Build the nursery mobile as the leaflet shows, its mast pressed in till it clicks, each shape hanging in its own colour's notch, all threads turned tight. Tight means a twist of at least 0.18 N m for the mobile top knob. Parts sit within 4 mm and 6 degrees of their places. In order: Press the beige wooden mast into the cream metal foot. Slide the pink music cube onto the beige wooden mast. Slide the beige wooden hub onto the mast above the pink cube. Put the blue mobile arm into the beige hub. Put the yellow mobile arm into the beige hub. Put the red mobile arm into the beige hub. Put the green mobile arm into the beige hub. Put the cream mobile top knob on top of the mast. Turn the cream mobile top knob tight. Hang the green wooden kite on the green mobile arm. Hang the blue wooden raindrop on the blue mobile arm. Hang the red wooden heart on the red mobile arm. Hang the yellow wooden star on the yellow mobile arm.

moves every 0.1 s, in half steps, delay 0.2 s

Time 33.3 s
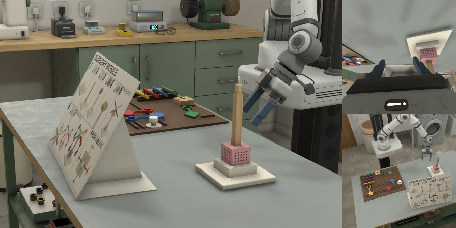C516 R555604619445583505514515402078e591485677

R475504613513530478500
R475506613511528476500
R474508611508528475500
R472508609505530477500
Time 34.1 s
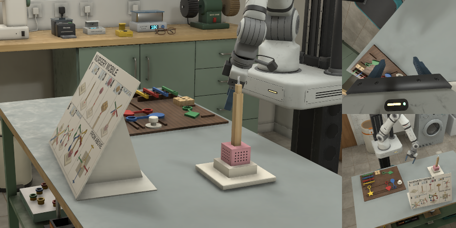C516 R545607666485594530480526406078e573473696

R466514599492530480500
R466514599492528480500
R464516599490528481500
R463516596487530483500
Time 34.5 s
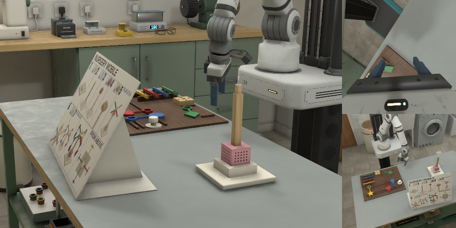C516 R539610685504597526466526409078e565471704

R463516594485530486500
R461518594484530488500
R461518594484532490500
R459518593483532492500
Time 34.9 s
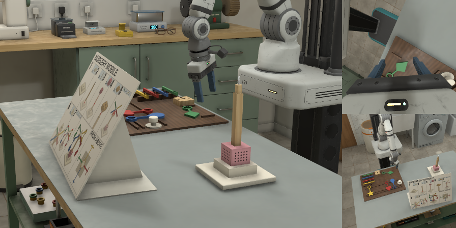C516 R531613706520597512450521416078e553471717

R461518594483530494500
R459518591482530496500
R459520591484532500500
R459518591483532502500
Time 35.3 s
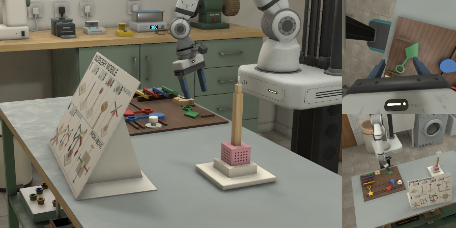C516 R522618728527596491430513430078e539475739

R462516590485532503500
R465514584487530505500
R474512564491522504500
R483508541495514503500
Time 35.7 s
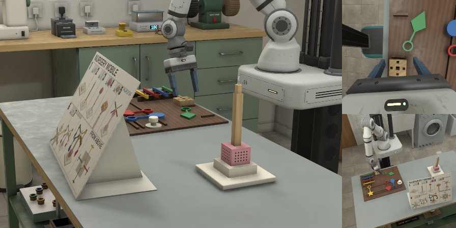C516 R515621745522594475416505445078e535478753

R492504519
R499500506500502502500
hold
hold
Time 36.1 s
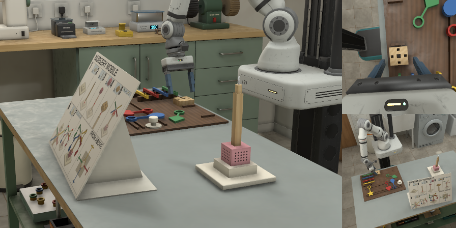C516 R511623753517594469412501453078e533480763

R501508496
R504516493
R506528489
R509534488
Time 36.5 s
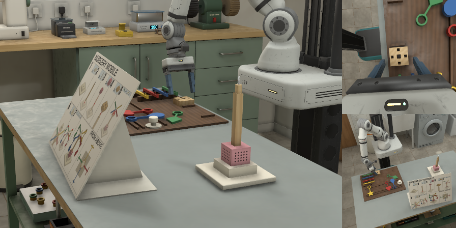C516 R512624752517594469412500453078e533481763

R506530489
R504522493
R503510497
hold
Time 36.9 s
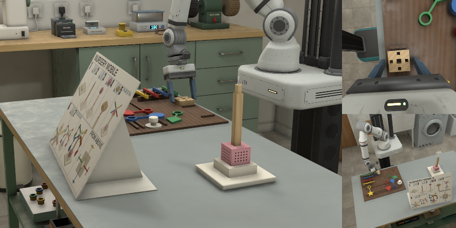C516 R513630750517594469412500453078e528485763

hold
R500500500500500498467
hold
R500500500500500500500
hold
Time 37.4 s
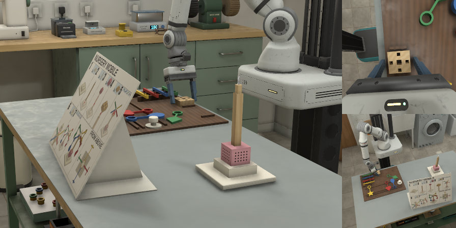C516 R513631750517594469412501453075e527486762

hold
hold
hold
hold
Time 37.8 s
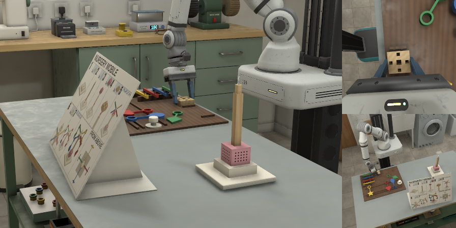C516 R513631750517594469412501453057e527486763

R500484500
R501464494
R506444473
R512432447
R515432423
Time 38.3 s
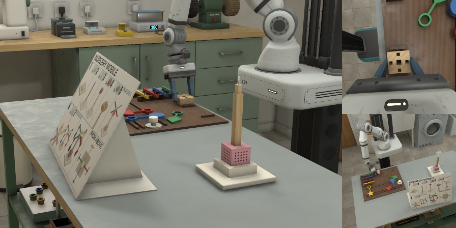C516 R513627749517594469412501453057e530483762

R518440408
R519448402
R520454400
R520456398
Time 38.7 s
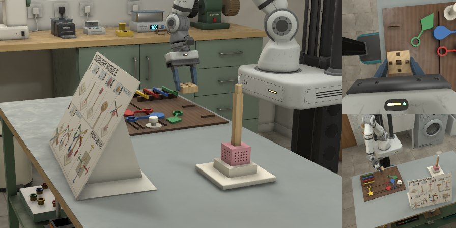C516 R517612732517594470412501453057e545471747

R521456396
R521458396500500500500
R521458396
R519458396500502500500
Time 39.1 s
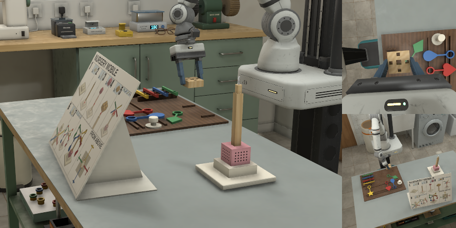C516 R521603710517594471412501453057e556465736

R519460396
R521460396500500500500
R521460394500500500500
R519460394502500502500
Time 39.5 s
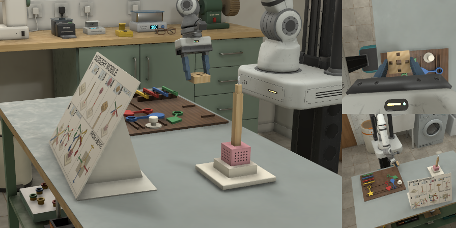C516 R525595688516595472411502454057e565463729

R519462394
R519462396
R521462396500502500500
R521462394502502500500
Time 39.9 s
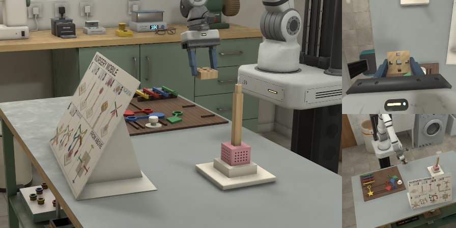C516 R530586666515595474411501454057e570463723

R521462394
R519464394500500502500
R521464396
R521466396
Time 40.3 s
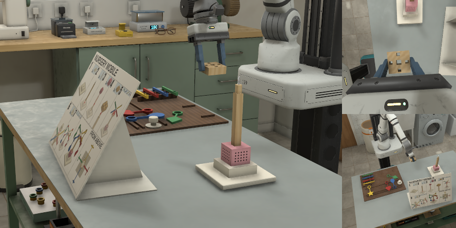C516 R534578643514596475411501454057e571465714

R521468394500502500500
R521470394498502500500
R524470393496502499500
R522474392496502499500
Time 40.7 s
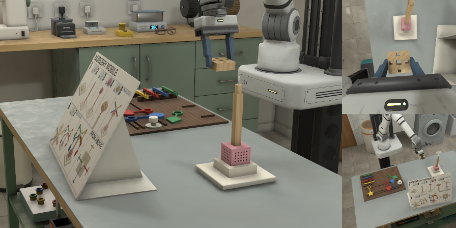C516 R538572623513596476411501455057e571468706

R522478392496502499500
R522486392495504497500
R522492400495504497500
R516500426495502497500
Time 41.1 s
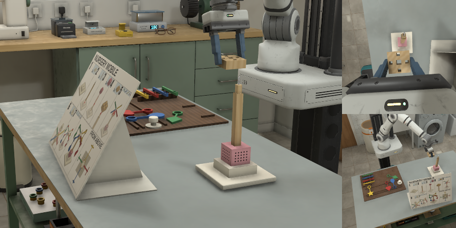C516 R543566597513595473410501456057e570477690

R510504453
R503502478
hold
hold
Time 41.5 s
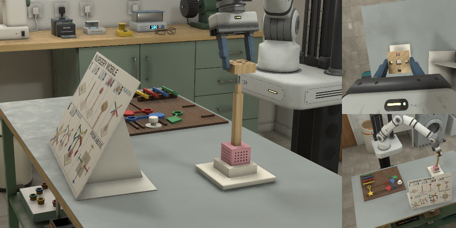C516 R546566583515594471409501458057e570484683

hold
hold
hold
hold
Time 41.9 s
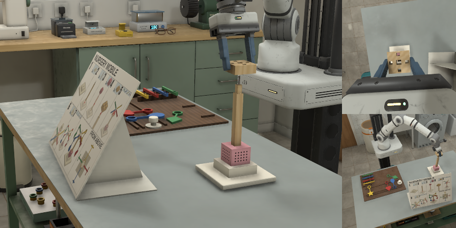C516 R545566582515594471409501458057e570484683

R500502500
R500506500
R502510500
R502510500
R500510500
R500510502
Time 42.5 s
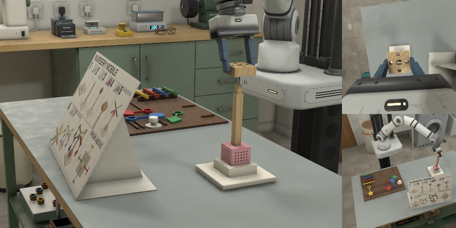C516 R546568582515594471409501458057e570484682

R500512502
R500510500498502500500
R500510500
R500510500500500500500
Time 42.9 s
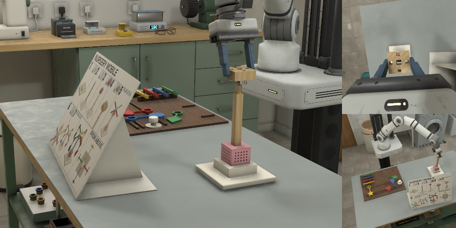C516 R546571583515594470409501458057e569484682

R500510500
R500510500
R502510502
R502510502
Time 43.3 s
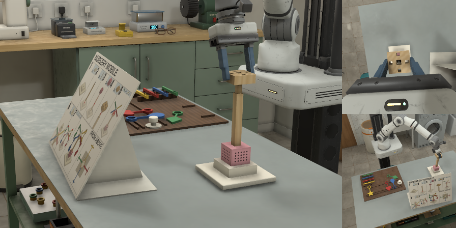C516 R545573582515594470409501458057e569485681

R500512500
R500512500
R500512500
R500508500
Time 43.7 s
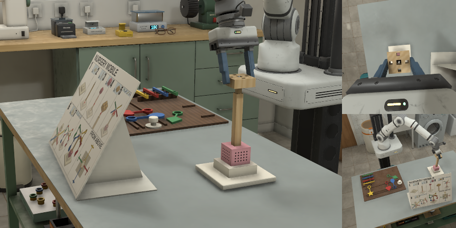C516 R546576583515594470409501458057e569486681

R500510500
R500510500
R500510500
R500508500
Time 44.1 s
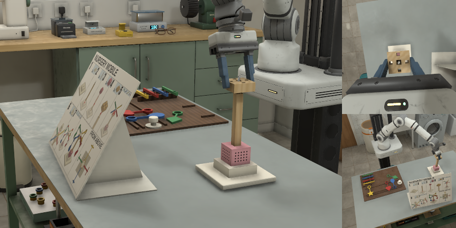C516 R546578583515594470409501458057e569486680

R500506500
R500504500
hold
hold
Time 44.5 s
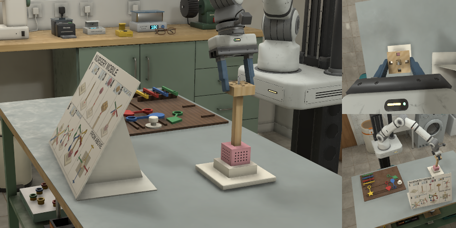C516 R546580582515594470409501458057e568487680

R502502500500500500521
hold
hold
R500500500
hold
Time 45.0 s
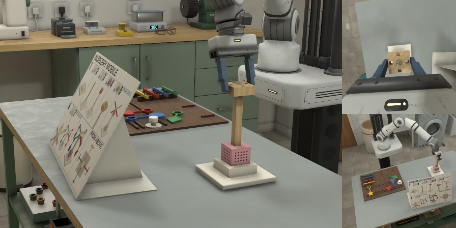C516 R546580582515594470409501458071e568487680

hold
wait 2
R497484505
R495468513500500500460
R491444525500500500460
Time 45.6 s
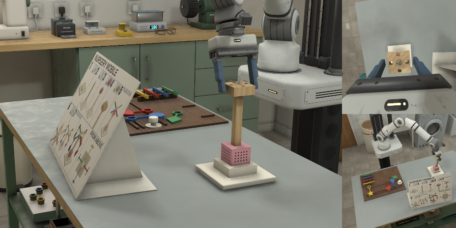C516 R546580583515594470409501458078e568486680

R484432537502500502460
R473446566501502504460
R468470591503502505462
R465492605503502507500
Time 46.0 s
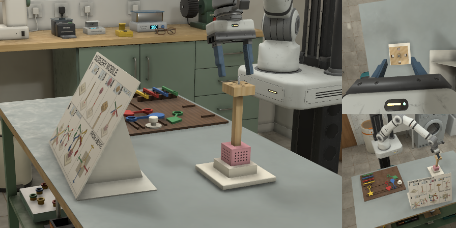C516 R543569587514594470409500458061e569481686

R464504607503502507500
R466514607505502507500
R465518605505502507500
R465522605505500507500
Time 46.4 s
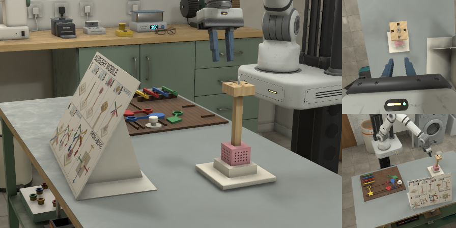C516 R536567611509595471408497460023e571470704

R467524605505500505500
R467526605505502505500
R467528603507502506500
R467528603507502506500
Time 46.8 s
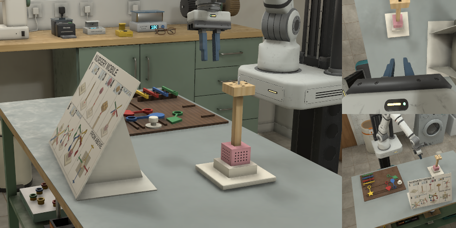C516 R529571631505596473408494460023e572466712

R467530603507500506500
R469532606507500506500
R467534603507502506500
R467534603507502506500
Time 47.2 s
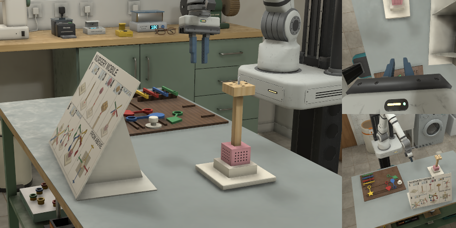C516 R522578656501597478408492461023e572462723

R469534604507500504500
R469534604507500504500
R468536601507500504500
R468536601507500504500
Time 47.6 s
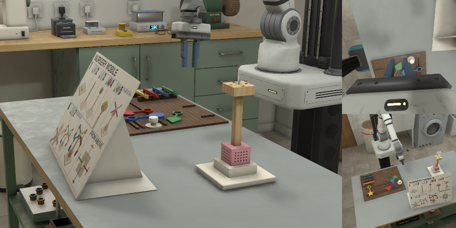C516 R516584676498598481408491461023e571462728

R467536603507500504500
R469536604510500502500
R469538604510500502500
R467538603508500502500
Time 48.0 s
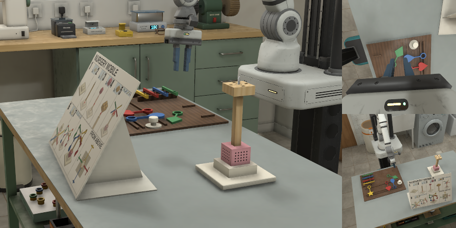C516 R509593701496599486409491460023e564463733

R469538604508498500500
R469538604508498500500
R467538603508498500500
R469536604509498498500
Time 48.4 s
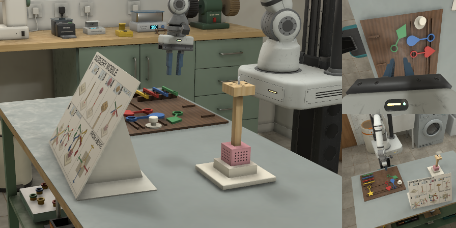C516 R503600720496599491409492459023e558465738

R469536604507498497500
R467536603507498497500
R467536603507498497500
R469534604507498497500
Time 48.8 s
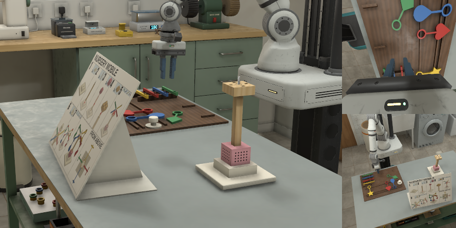C516 R497609745498600495410496457023e545471748

R469532604505498497500
R468532601503498497500
R469530594503498497500
R478522571503498497500
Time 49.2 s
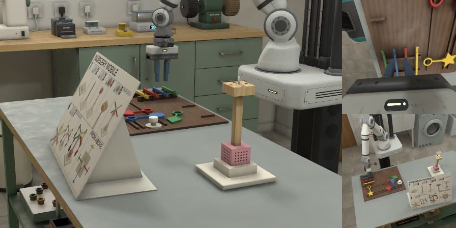C516 R490616767500600498410500456023e536478760

R486512546
R493506521
R497502505502500500500
R500500500
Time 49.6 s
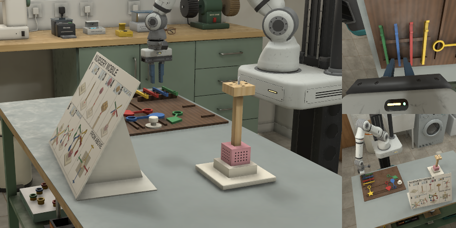C516 R487620780503600499411502455023e532482766

hold
R500502500
R498514500
R498528500500500502500
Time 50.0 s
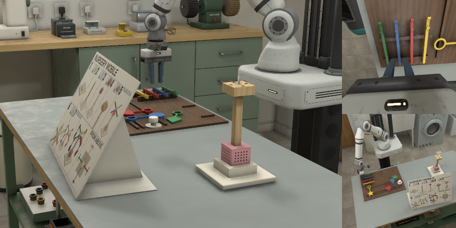C516 R486620781502600500411502455023e532482766

R500536500
R500536500
R500522500
hold
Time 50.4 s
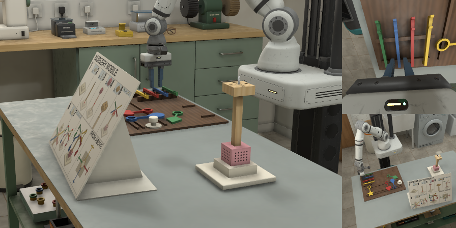C516 R486626781502600500411501455023e528486768

hold
R500498500500500500476
R500500500
hold
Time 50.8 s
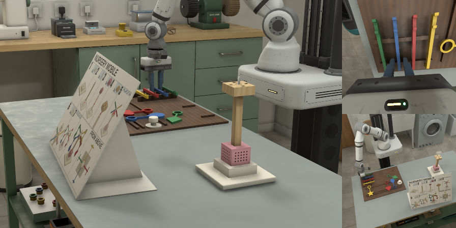C516 R486628781501600500411501455023e527487768

hold
hold
hold
hold
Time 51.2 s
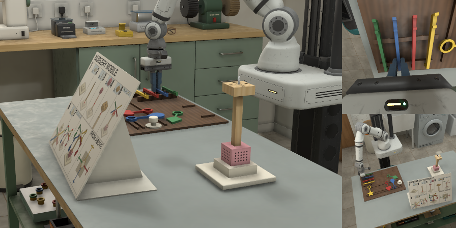C516 R486628781502600500411501455007e527487768

hold
R500482500
R500462498
R503438488500504500500
R508422473500510500500
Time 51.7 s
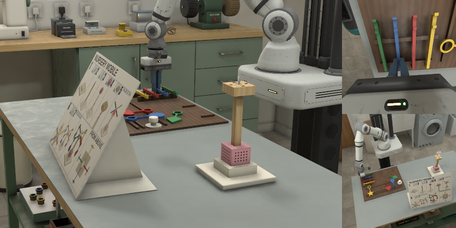C516 R486627781502600500411501455007e528486768

R514422444500514500500
R520434416500518500500
R524450401500520500500
R525458397498520500500
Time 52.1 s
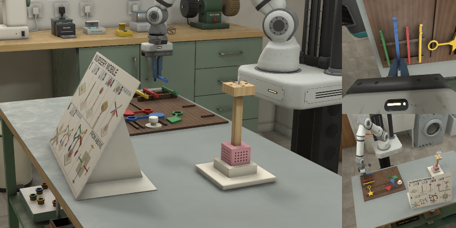C516 R488612774501600500408501461007e538476761

R525462395498520498500
R525464393498520498500
R525468393498520500500
R525470393498520500500
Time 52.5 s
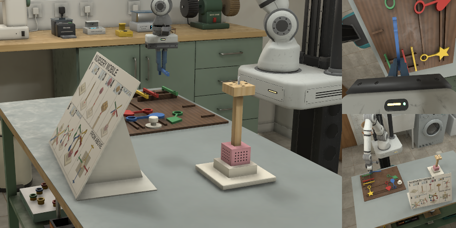C516 R493602753501600500403502475007e548469749

R524472391498522500500
R524472389498522500500
R526474391498522500500
R526474391500522500500
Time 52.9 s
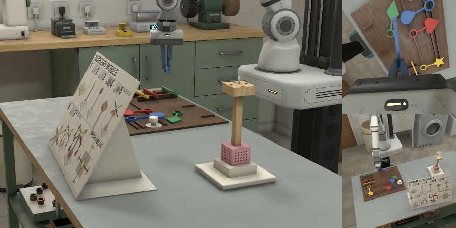C516 R498595730501600500401502490007e556465740

R524474389500522500500
R522474388498522500500
R524476391498522500500
R524476391498524500500
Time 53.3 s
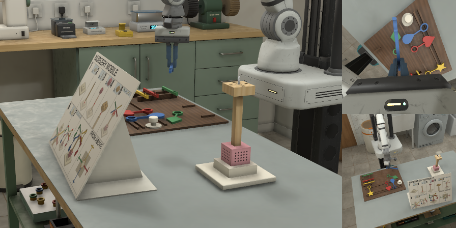C516 R503590706501600501400501506007e562464732

R524476389498524500500
R524476389498524498500
R524476389498524498500
R524476389498526500500
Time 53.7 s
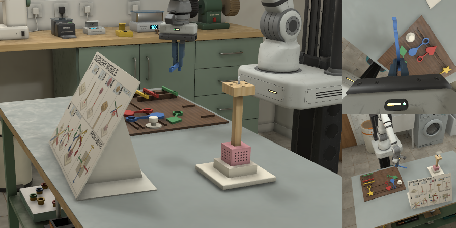C516 R508584683501600501403500523007e565464724

R524476389500526500500
R524478391500526500500
R524478391498526500500
R526478391498526500500
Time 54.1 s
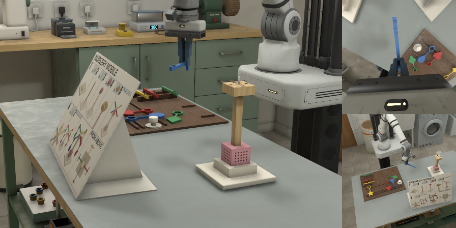C516 R514578657501600501410500543007e565468712

R526476391498526500500
R526478391500526500500
R526478391500528500500
R528480391498528500500
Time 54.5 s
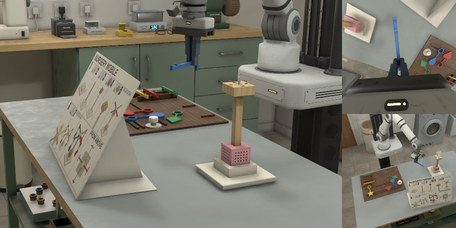C516 R519574633501600501420500560007e565473700

R528480391498528500500
R528482391500528500500
R530486390500528500500
R532488392498528500500
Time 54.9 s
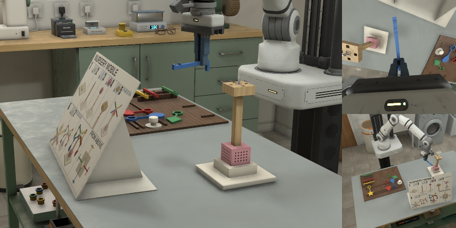C516 R525569610501600501434500576007e565483686

R535492397498526502500
R535498403498526502500
R528504426500520500500
R519504453500512500500
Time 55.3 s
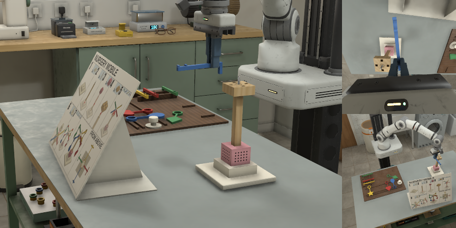C516 R532567587500600501451499587007e566498670

R509502479498506500500
hold
hold
hold
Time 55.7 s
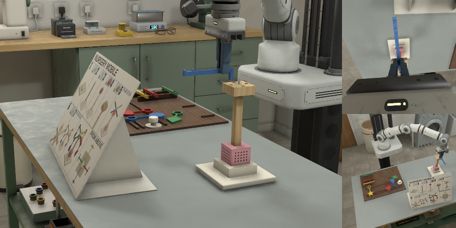C516 R536568578501600501459499591007e566505665

hold
hold
R500504500
R500508500
R500510500
